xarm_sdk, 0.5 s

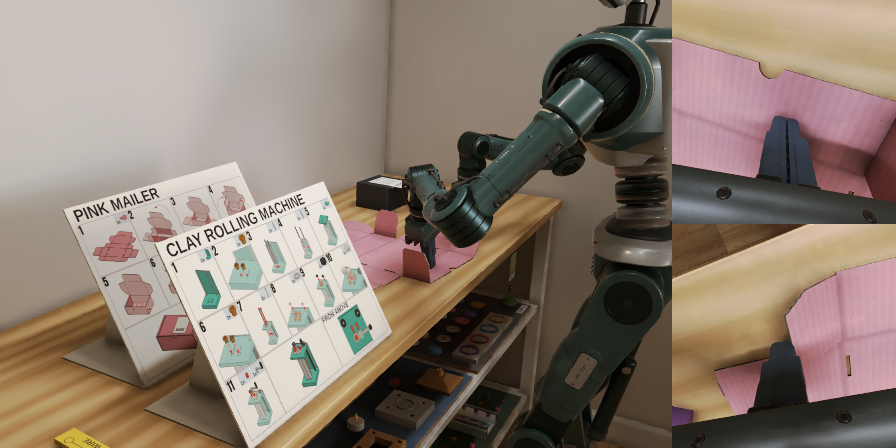R 363 -115 48, 0 -1 -100, 13 99 -1, 0. L 384 76 16, -4 -25 -97, 12 96 -25, 0. Base. Camera -160 1498 570, 46 -84 -30, -87 -49 2
right.set_servo_cartesian([362.9, -115.4, 47.7, -179.4, 0.3, 172.7])
right.set_gripper_position(0)
left.set_servo_cartesian([384.1, 75.9, 16.2, -165.6, -0.4, 172.9])
left.set_gripper_position(1)
base.move(0.0, 0.0, 0.0)

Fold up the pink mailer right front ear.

right.set_servo_cartesian([369.1, -69.0, 56.5, -186.8, 0.5, 172.7])
left.set_servo_cartesian([383.4, 74.6, 12.3, -165.3, -0.5, 172.8])
left.set_gripper_position(39)
base.move(0.1, 0.1, 0.0)
